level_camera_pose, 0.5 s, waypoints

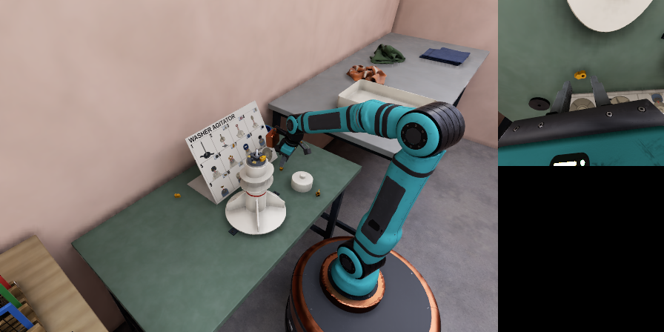R 159 871 1090, -20 97 11, -49 0 -87, 36. Base. Camera 921, 0 64 77, 100 0 0
R540718523480597511451500413036 B500500500

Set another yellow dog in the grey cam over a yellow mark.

R540727523480597511450500413036
